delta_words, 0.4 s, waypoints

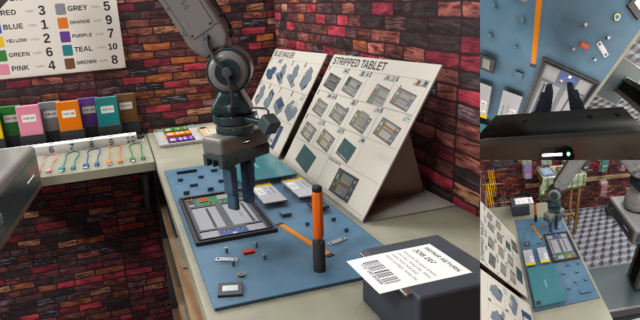R -20 294 772, 0 100 0, -72 1 -70, 26. Base. Camera 359, -2 28 96, 100 8 0

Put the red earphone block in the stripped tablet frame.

R right 6 down 11 near 79 cw 26 B500500500
